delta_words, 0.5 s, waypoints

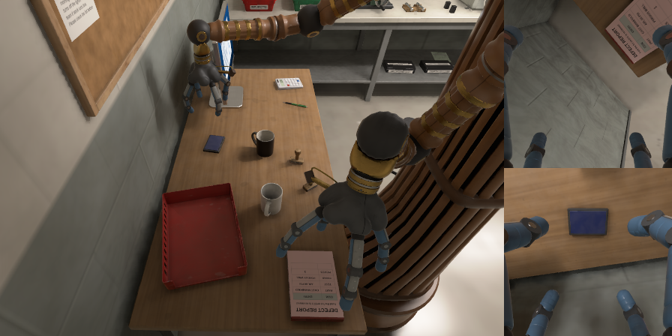R -186 701 1050, 0 100 0, -83 0 -55, 134, tips 0 -77 179, 77 0 179, 0 77 179, -77 0 179. L 164 598 311, -19 93 -32, 0 32 95, 195, tips 0 110 179, 110 0 179, 0 -110 179, -110 0 179. Camera 1670, -1 72 70, 100 1 0

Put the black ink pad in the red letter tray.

R down 96 open 1t500499500i500500501m500500501r500500501 L down 96 away 1 tipaway 0
